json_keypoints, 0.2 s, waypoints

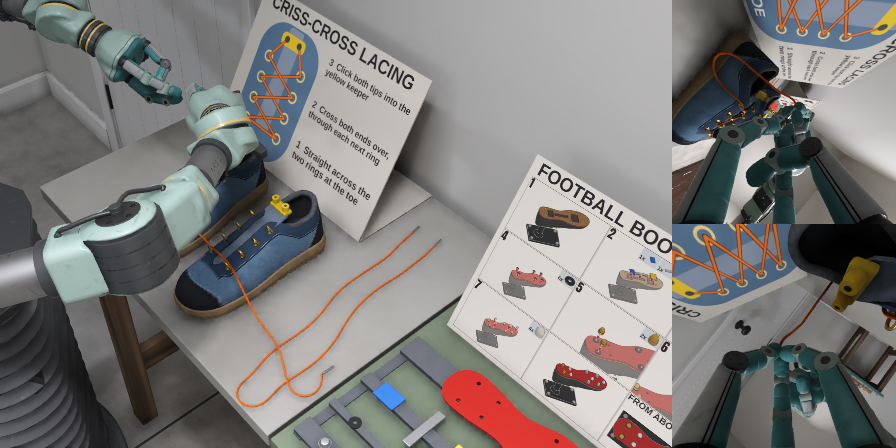R 546 200 185, 0 93 -38, -98 -8 -18, 0, tips 0 -11 148, 4 0 144, -6 0 144. L 496 236 193, 71 -60 -37, 70 59 39, 21, tips 0 -28 101, 12 -7 146, -12 -7 146. Base. Camera 461 -954 1000, 18 69 -70, 97 -26 0
{"right": {"points": [546.1, 89.4, 230.9, 555.8, 201.2, 187.2, 536.2, 199.7, 183.5], "thumb": [0.0, -10.9, 147.7], "index": [4.4, 0.1, 143.9], "middle": [-5.9, -0.1, 143.7]}, "left": {"points": [410.3, 307.8, 236.6, 510.2, 248.1, 200.6, 481.3, 223.7, 184.4], "thumb": [0.0, -27.7, 100.6], "index": [11.9, -7.4, 146.1], "middle": [-12.3, -7.0, 146.2]}, "base": [0.0, 0.0, 0.000]}

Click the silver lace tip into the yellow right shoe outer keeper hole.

{"right": {"points": [546.1, 89.4, 231.0, 557.2, 201.3, 187.6, 534.6, 199.5, 183.3], "thumb": [0.0, -5.8, 145.4], "index": [-9.8, -7.4, 133.1], "middle": [8.1, -5.5, 133.8]}, "left": {"points": [413.3, 303.0, 231.7, 514.6, 245.3, 196.7, 486.5, 215.7, 188.8], "thumb": [0.0, -28.7, 102.1], "index": [12.2, -7.4, 146.0], "middle": [-12.5, -7.1, 146.1]}, "base": [0.0, -0.2, 0.000]}
